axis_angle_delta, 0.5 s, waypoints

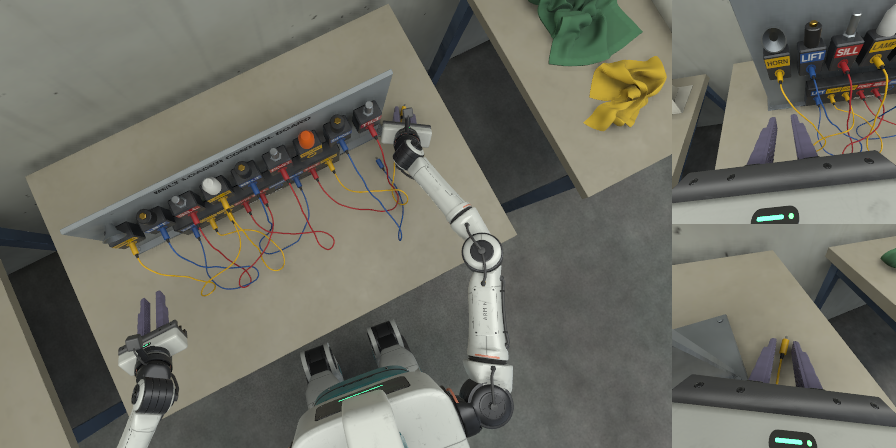R 784 -381 17, 63 -30 -71, -43 -90 0, 29. L 488 381 239, 70 9 -70, 13 -99 0, 26. Base. Camera 398 -32 1284, 11 -4 -99, -34 -94 0

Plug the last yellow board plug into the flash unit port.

right position: -0.1 -0.1 0.0; rotation: -0.48 -0.88 -0.07 0.2; gripper: 0.2
left position: 0.0 0.0 0.0
base: 0.0 0.0 0.0
